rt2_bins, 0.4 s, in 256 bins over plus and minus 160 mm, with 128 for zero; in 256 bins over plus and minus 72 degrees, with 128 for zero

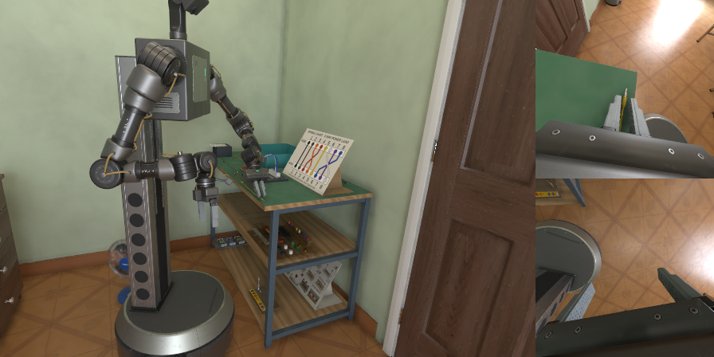R 225 -274 805, 11 -19 -98, 56 -80 22, 110. L 391 40 804, 32 -63 -71, -89 -45 0, 14. Base. Camera 459 -1265 1265, -3 96 -28, 100 5 5

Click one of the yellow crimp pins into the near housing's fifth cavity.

0 128 128 128 128 128 128 0 131 124 122 128 128 128 222 128 128 128
